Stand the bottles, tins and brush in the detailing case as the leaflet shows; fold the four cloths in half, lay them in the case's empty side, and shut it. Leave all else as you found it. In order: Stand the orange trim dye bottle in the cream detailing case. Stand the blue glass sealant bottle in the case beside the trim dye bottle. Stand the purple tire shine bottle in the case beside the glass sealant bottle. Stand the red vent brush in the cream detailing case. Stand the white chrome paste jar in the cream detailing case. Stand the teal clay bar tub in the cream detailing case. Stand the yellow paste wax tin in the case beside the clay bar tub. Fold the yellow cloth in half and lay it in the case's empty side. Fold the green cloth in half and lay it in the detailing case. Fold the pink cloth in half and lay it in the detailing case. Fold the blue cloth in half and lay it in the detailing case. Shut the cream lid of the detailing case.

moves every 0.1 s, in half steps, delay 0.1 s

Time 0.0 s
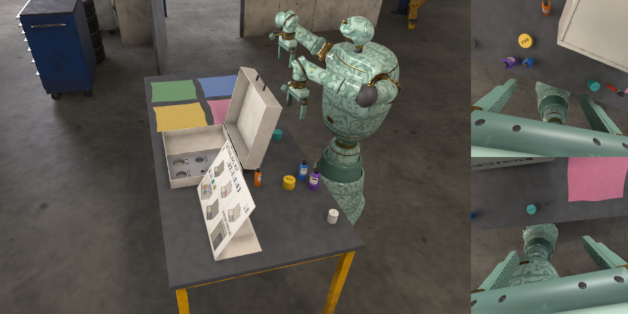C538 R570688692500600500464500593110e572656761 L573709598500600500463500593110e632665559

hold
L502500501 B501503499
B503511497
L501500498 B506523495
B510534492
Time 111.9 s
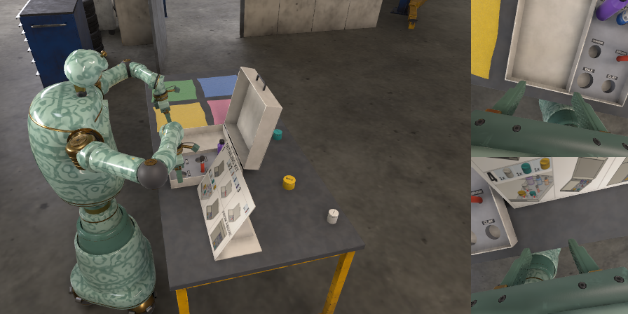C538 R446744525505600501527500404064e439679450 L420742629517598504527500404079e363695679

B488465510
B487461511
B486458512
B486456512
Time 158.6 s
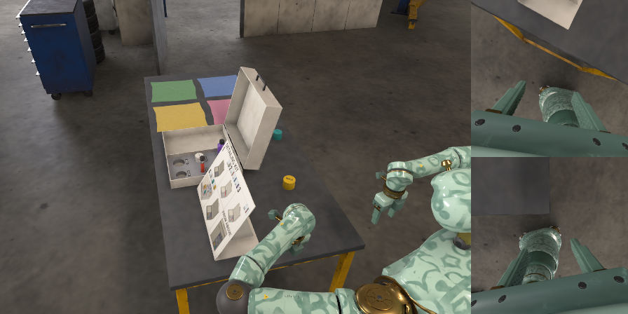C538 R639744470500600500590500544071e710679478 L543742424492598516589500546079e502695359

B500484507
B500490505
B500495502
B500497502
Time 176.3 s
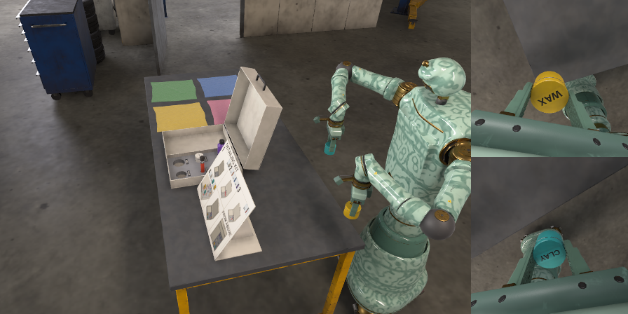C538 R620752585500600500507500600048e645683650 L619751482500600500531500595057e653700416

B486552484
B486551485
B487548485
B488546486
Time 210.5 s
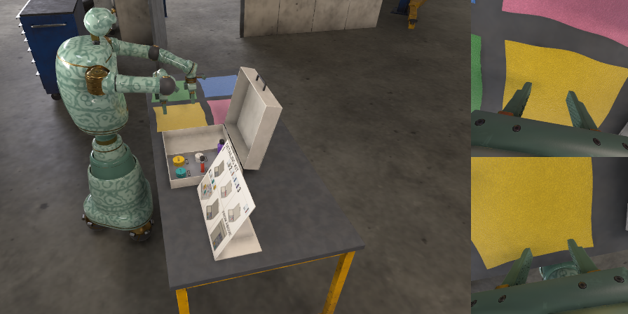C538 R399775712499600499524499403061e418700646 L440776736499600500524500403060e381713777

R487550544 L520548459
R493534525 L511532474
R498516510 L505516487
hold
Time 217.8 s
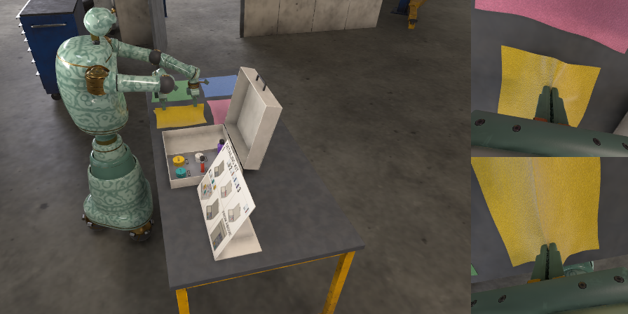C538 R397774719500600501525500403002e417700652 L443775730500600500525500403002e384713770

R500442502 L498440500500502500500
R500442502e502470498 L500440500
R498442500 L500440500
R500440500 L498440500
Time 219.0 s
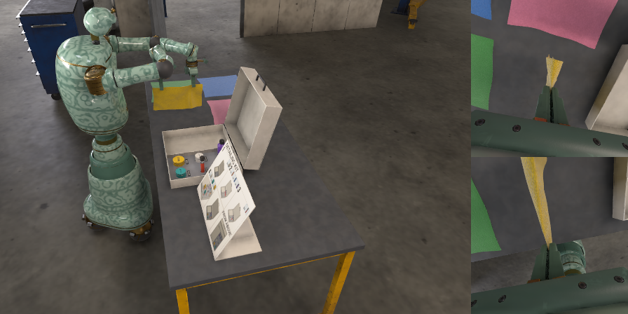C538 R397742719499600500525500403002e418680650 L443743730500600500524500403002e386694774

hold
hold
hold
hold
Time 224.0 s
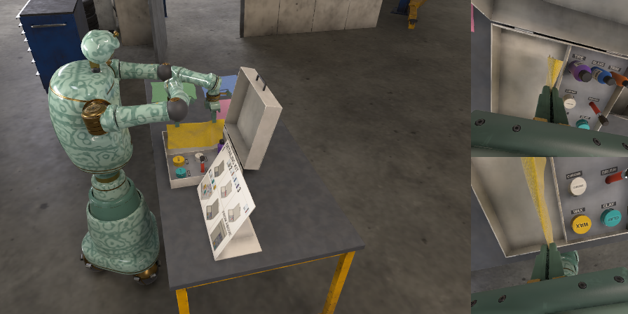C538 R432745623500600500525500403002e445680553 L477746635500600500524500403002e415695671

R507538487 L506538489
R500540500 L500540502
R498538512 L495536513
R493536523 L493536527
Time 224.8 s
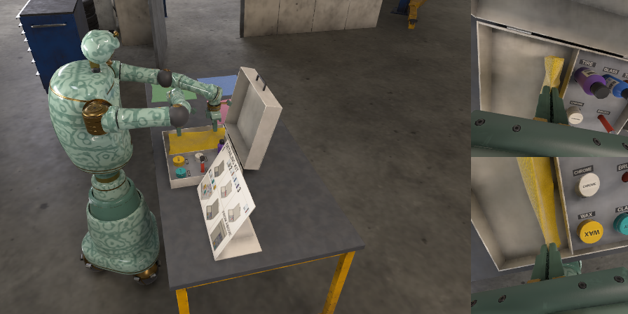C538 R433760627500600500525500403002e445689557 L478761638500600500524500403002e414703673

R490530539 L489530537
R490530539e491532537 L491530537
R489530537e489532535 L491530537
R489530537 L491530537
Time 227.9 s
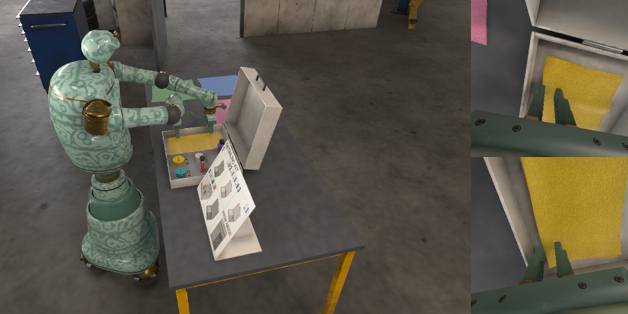C538 R424779657500600501525501403026e433703587 L470780668500600500524500403027e404714697

R484422466e525456468 L482420466e507456516
R478432457498500502508 L477428459500500502507
R481450462 L481446464
R485468473 L487466475
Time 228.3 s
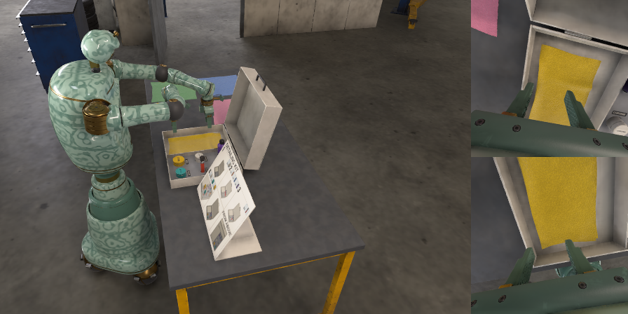C538 R421766651500600501525501403054e437696581 L467766662500600500524500403054e405707699

R492486486500500500500 L494484489
L497496495
L498500498
hold
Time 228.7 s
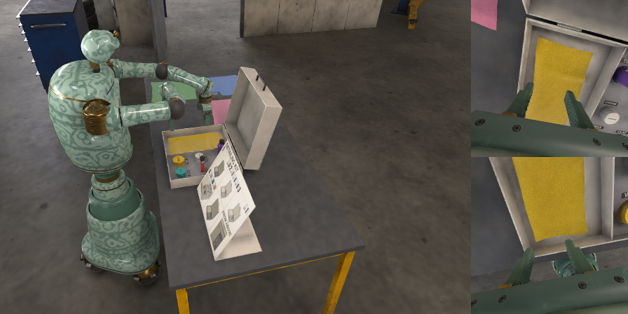C538 R420762648500600501525501403054e439693578 L465762659500600500524500403054e406705699

hold
B500503500
B500507500
B500512500
B500517500
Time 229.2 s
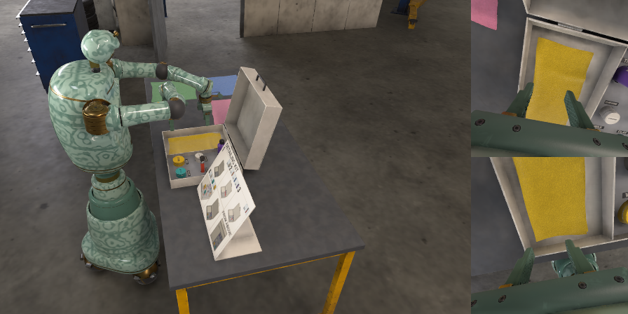C538 R419762648500600501525501403054e438693580 L465762660500600500524500403054e405705700

B499523500
B499527500
B499532500
B500536500
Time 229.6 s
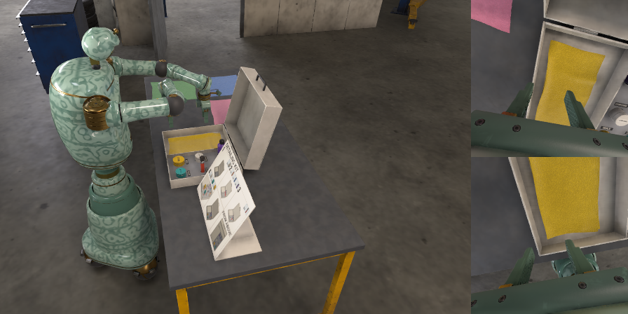C538 R417762657500600501525501403054e436693588 L462762669500600500524500403054e403705709

B500541500
B499544500
B499548500
B499551500
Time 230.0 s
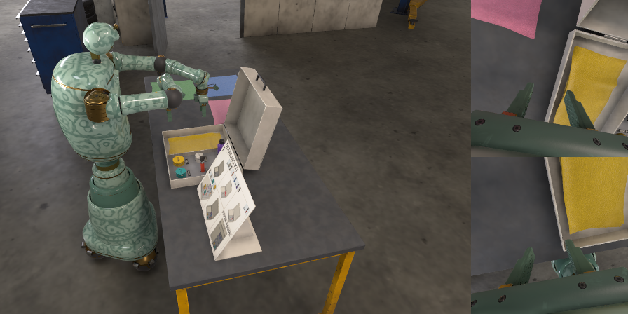C538 R413762673500600501525501403054e432693604 L458762685500600500524500403054e399705725

B499554500
B499557500
B499559500
B499561500
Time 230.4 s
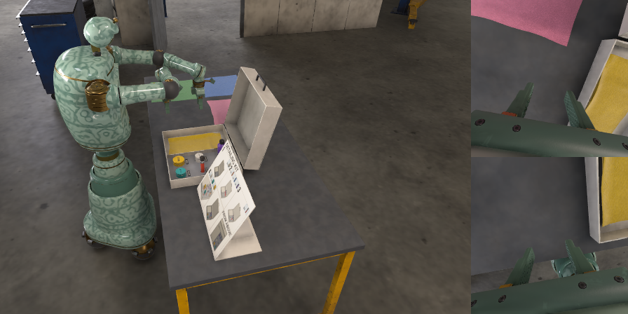C538 R407762695500600500525501403054e426693626 L452762707500600500524500403054e393705747

B499562500
B499563500
B498563500
B498563500
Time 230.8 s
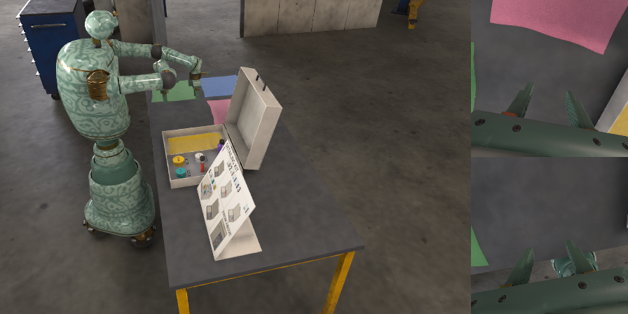C538 R400762720500600500525500403054e419693651 L445762732500600500524500403054e386705772

R498498500 B499563500
B499563500
B499561500
B499559501
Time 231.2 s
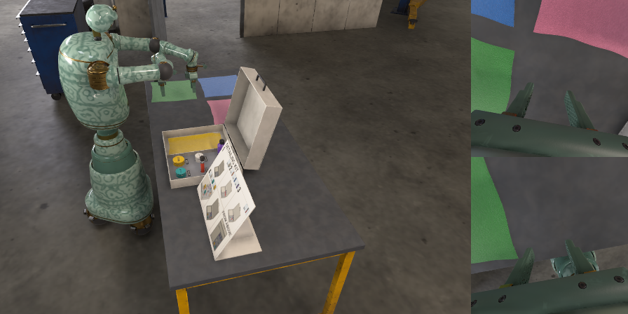C538 R392762749500600500525500403054e410693683 L438762761500600500524500403054e377705804

B499558501
B499555500
B499552500
B499549500
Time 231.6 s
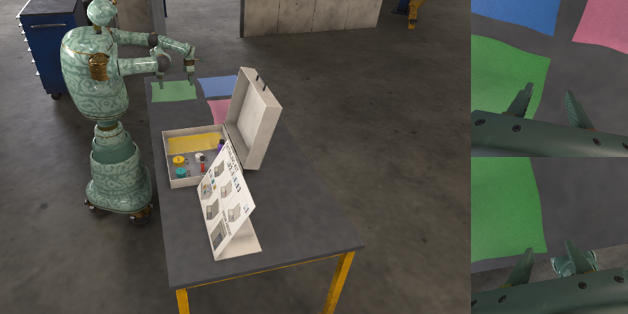C538 R386762773500600500525500403054e404693706 L431762784500600500525500403054e371705827

B499546500
B499542500
B499537500
B499532500
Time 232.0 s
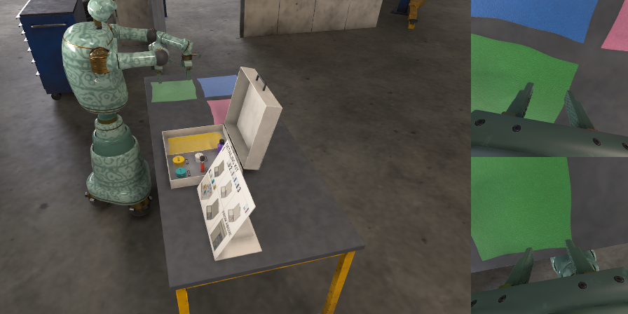C538 R380762791500600500525500403054e399693723 L426762802500600500525500403054e366705844

B500528500
B500524500
B500519500
B500514500
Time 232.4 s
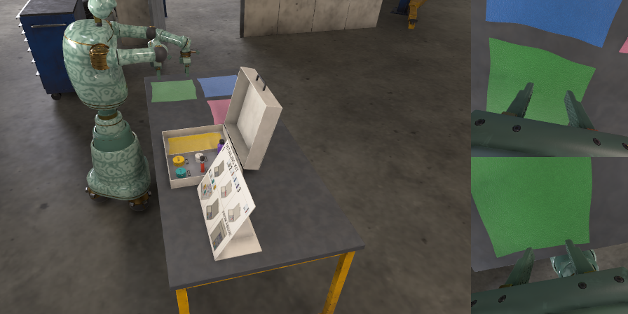C538 R378762801500600500525500403054e397693732 L423762812500600500525500403054e364705852

B500509500
hold
hold
hold
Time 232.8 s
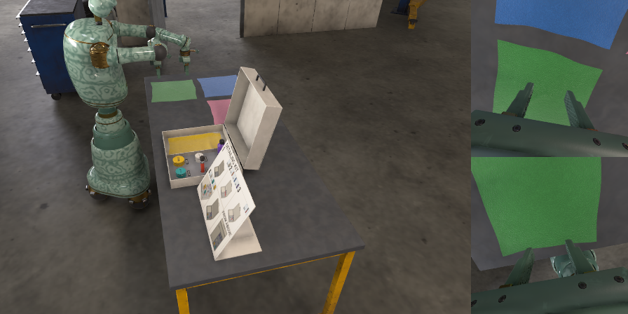C538 R377762805500600500525500403054e396693736 L422762816500600500525500403054e363705856

hold
hold
R498506502 L498506500
R498516502500502500500 L498516500500502500500
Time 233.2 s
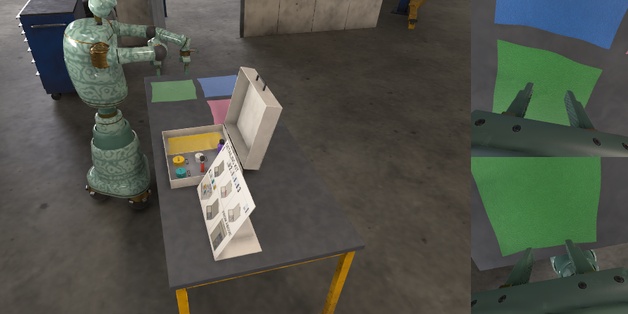C538 R377762805500600500525500403054e396693736 L422762816500600500525500403054e363705856

R497530506500504500500 L498532500500504500500
R496544507500506500500 L498544500500506500500
R494556509500508500500 L498556498500506498500
R492564511500508500500 L498566498500508498500
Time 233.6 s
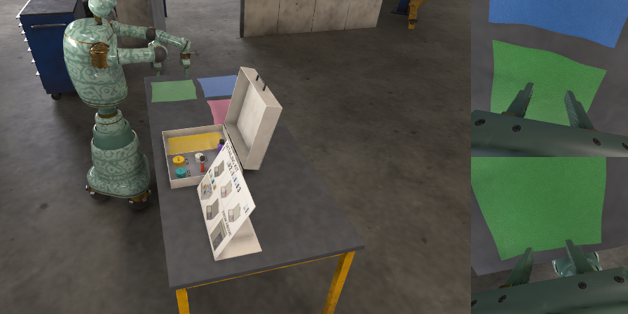C538 R376769806500600500521500402054e394699738 L422770816499600500521500402054e362710855

R494566511500506500500 L496568497
R496566507500504498500 L496566499500504500500
R497560504 L498562500500504500500
R498552502500502500500 L500554500
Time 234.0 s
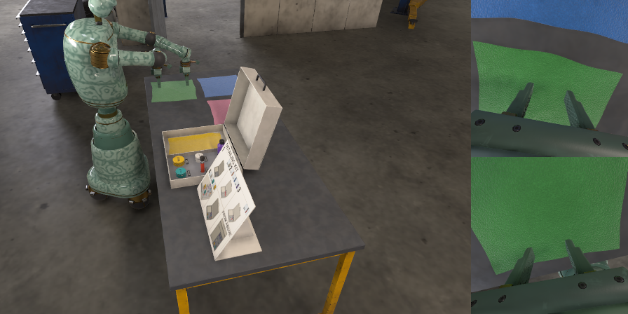C538 R375783808500600500517500402054e391708741 L422784816500600500517500402054e361718851

R498536500 L498536498
R498524500 L498522500
hold
R500502500 L500502500
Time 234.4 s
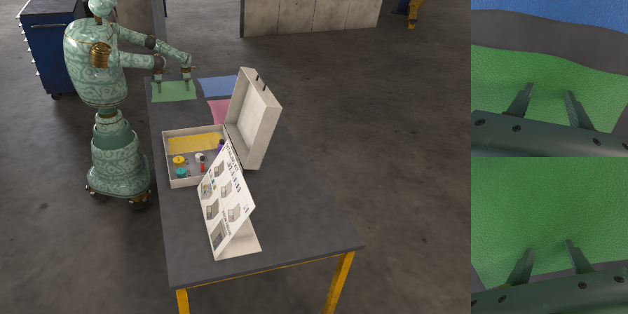C538 R375791808500600499517500401054e389711741 L421791816500600500517500401054e360721850

hold
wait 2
R498502500 L500500500
R498504500 L500504500
R498504500 L498506500
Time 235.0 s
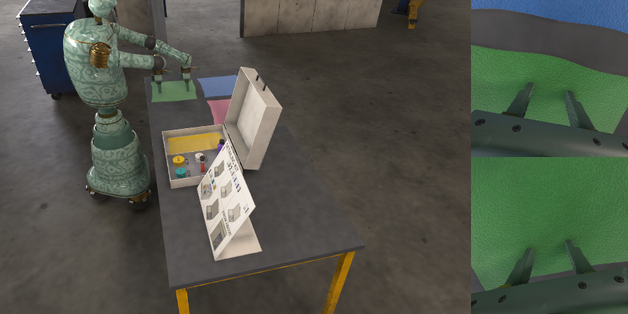C538 R375791808500600500517500401054e389711741 L422792816500600500517500401054e360721849

R498504500 L498506500
L498506500
R500506500500500500492 L498506500500500500492
hold
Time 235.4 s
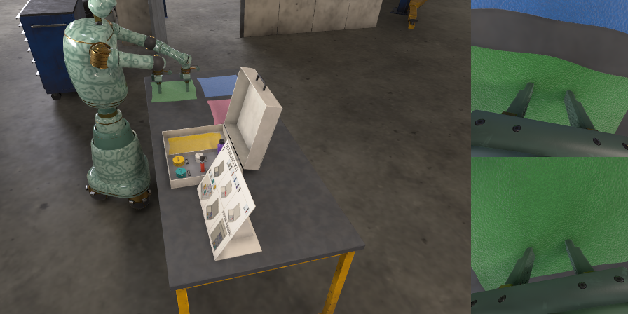C538 R375791808500600500517500401047e389711741 L422792816500600500517500401047e360721849

R498504498
hold
R500504498498500500493 L498506500500500500493
L498504500
R500504498500500500494 L498504500500500500493
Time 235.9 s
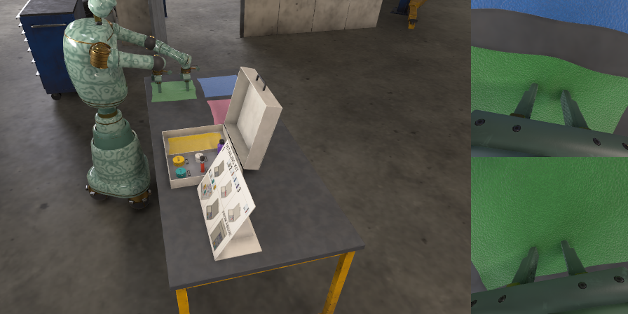C538 R375791808500600500517500401040e389711741 L422792816500600500517500401040e360721849

hold
R500506498498500500493 L500506500500500500494
R500504498
R498504498500500502494 L498506502500500500493
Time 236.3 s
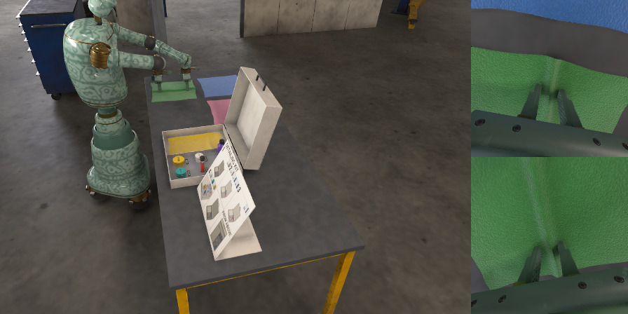C538 R375791808501600500517500401028e389711741 L422792815500600500517500401029e360721849

R498504498500500502500
R501506496498500500493 L498504500500500500494
R500504498498500500500
R500504498500500500493 L500506500500500502493
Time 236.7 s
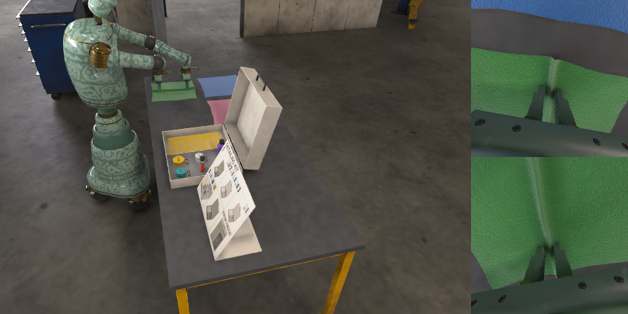C538 R375791808500600500517500401017e389711741 L422792815501600500517500401017e360721849

hold
R500504498500500500497 L500506500500500500497
R500506498
R500504500498500500497 L498504500500500500497
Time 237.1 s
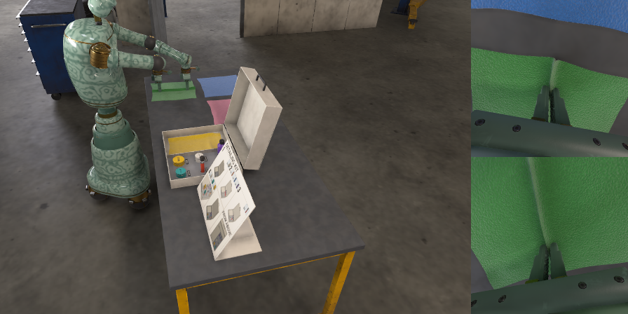C538 R375791808500600501517501401006e389711741 L422792815500600500517500401005e360721849

hold
L500506500
hold
hold
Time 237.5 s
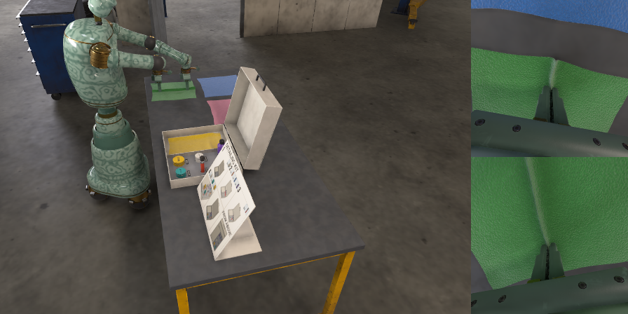C538 R375791808501600500517500401002e389711741 L422792815500600500517500401002e360721849

hold
R500498500 L498498500
R500490500 L498490500
R498474500 L500474502
R498458500 L500458502
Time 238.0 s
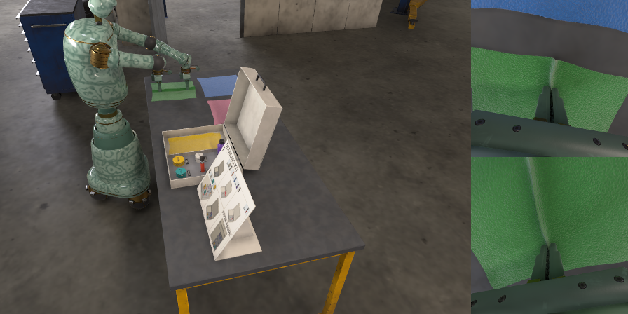C538 R376790808500600500517500401002e390711741 L422791815500600500517500401002e360721850

R500446500 L498444500
R500440500500500502500 L498440500
R498438500 L500436500
R500436500 L498436500
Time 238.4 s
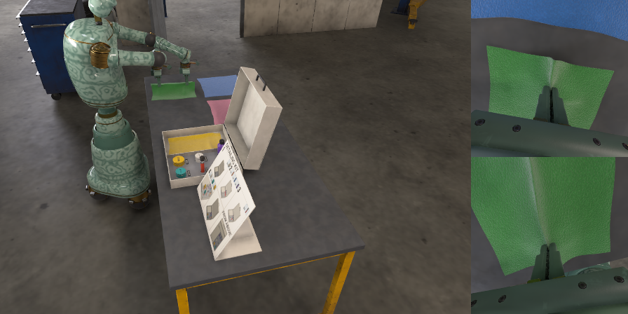C538 R376778808500600500517500401002e393702740 L422779816500600500517500401002e361714854

R500436500 L498436500
R500438498 L500438500
R500438498500498500500 L500438500
R500438498e505468493 L500438500498498500500
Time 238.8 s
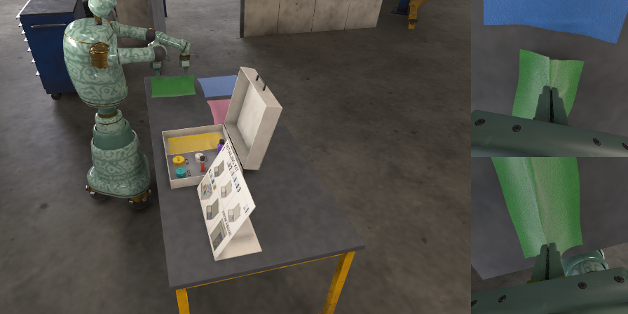C538 R376767808500600500517500401002e394695739 L422767816500600500517500401002e362709856

R502438498500498500500 L502436502498496500500
R505438497500496500500 L503438505500496500500
R507438497500494500500 L503438507500494500500
R507440495500494502500 L503438507500494500500
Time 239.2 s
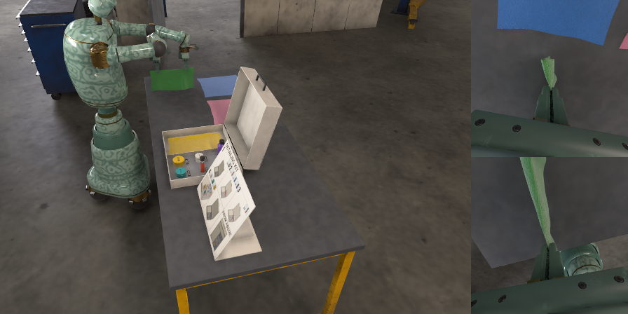C538 R376752807500600501520501402002e395685737 L422753816500600500519500402002e363699858

R507444497500494502500 L505442507500494500500
R507452495498494500500 L505452507500494502500
R505466497 L503466505
R502480498500496500500 L502480502500498500500
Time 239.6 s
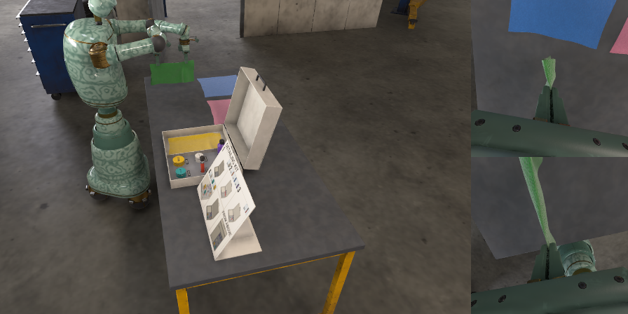C538 R378741806500600500524500403002e395678736 L423742818500600499524499403002e364692858

R500490500 L500490502
L498496500500498500500
hold
hold
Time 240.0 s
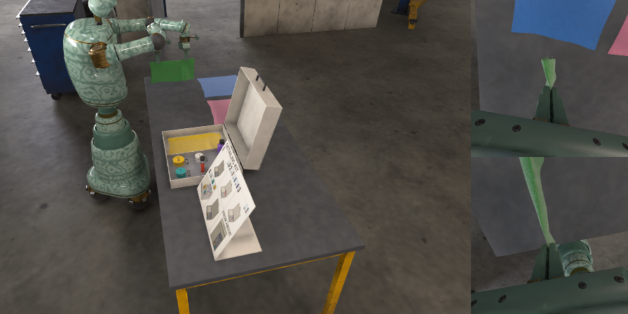C538 R378739806499600500525500403002e395678736 L423740818500600499524499403002e364692858

hold
hold
hold
hold
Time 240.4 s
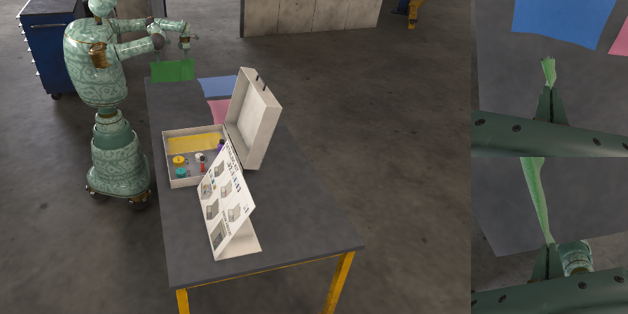C538 R378739806499600500525500403002e395678736 L423740818500600499525499403002e364692858

hold
hold
hold
hold
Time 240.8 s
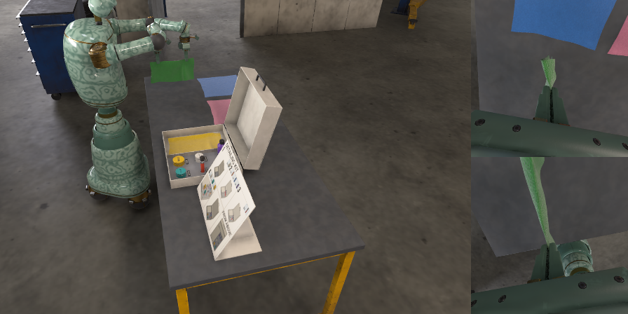C538 R378739807499600500525500403002e395678736 L423740818500600499525499403002e364692858

hold
B500499500
B500495500
R500500498 L500498500 B500488500
B500482500
B500476500
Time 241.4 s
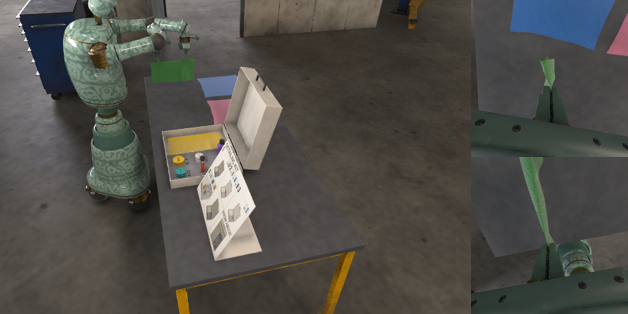C538 R379739805499600500525500403002e396678734 L424740817500600499525499403002e364692856

B500470500
B501464500
B501459500
B501454500
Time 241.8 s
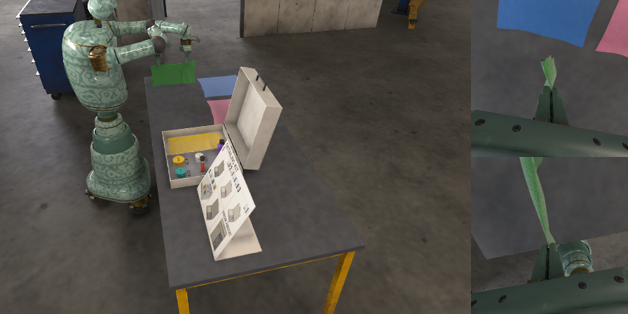C538 R382739793499600500525500403002e399678722 L427740805500600499525499403002e367692844

B500449500
B500446500
R498498498 B500442500
B501439500
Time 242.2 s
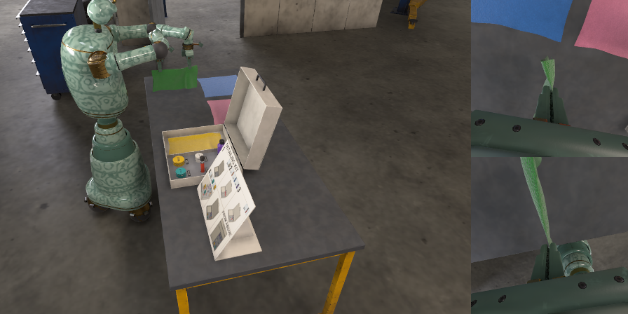C538 R388739769499600500525500403002e406678696 L433740781500600499525499403002e374692818

B501435501
B501433500
B501432500
B501431500
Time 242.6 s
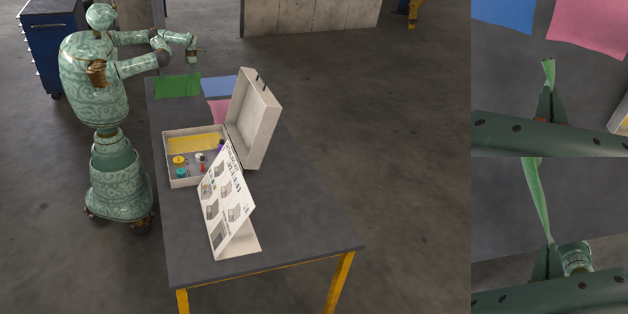C538 R395739743499600500525500403002e413678669 L440740754500600499525499403002e382692791

B501430501
B500430500
B500430500
B501432500
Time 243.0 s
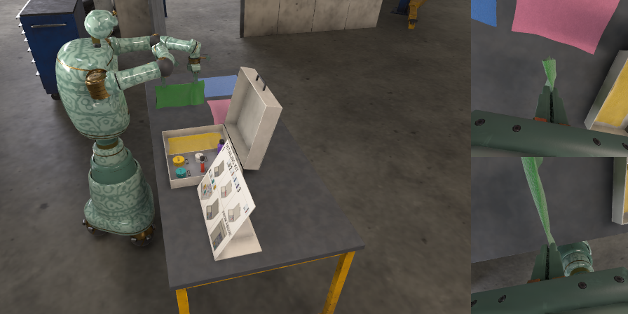C538 R403739714499600500525500403002e421678640 L448740726500600499525499403002e389692762

B501433500
B501435500
B501439500
B501442500
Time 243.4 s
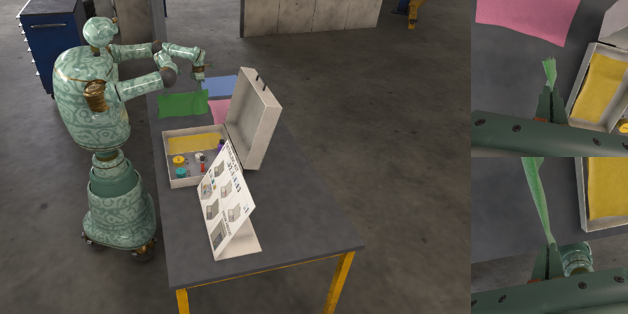C538 R410739687499600500525501403002e428678613 L455740699500600500525500403002e396692736

B500445500
B500449500
B500455500
B501459500
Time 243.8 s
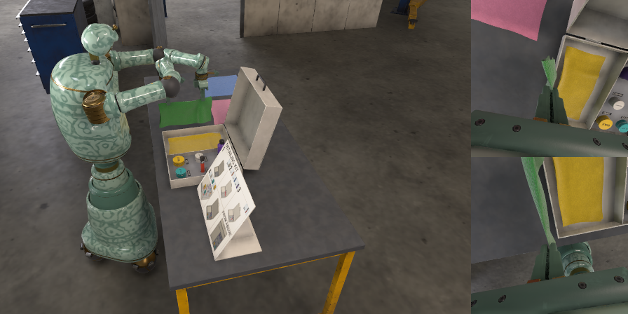C538 R415739667499600500525501403002e432678597 L460740679500600500525500403002e400692719

B501465500
B500470500
B500476500
B500482500
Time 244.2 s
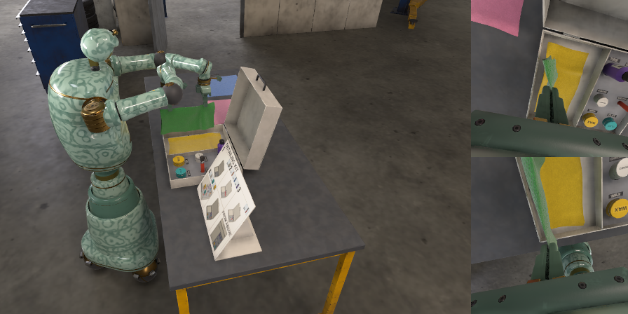C538 R420739651499600500525501403002e437678580 L465740663500600500525500403002e405692702

B500488500
hold
hold
hold
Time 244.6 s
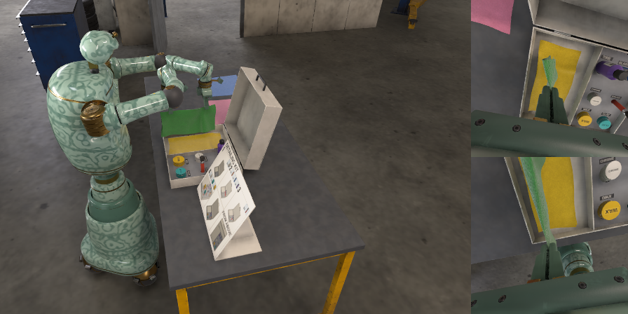C538 R421739647499600500525501403002e438678577 L466740659500600500525500403002e406692699

hold
hold
hold
R501500496 L501500496
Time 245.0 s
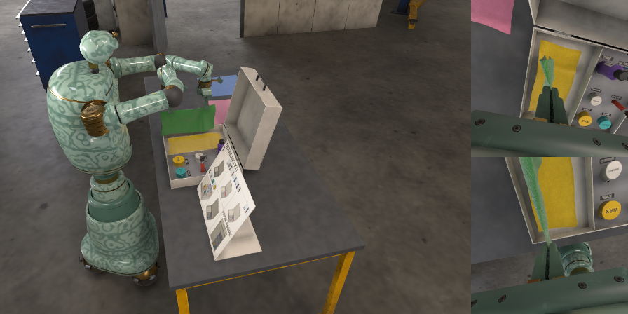C538 R421739647499600500525500403002e438678577 L466740659500600499525499403002e406692699

R504500491 L504500491
R508502479 L508502479
R512504468 L514504468
R518506461 L518506461
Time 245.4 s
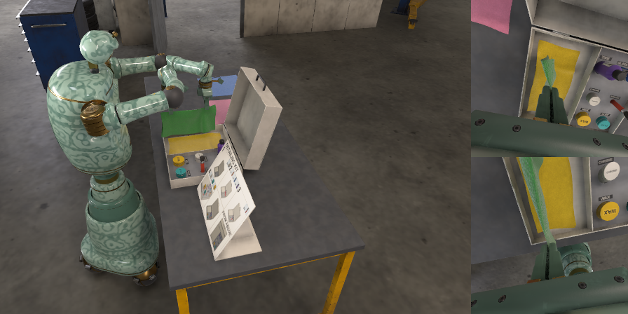C538 R422740645499600500525501403002e439678573 L467740656500600499525499403002e408692695

R521506457 L519506457
R521506455 L519506455
R519506455 L521506455
R519508457 L521506455
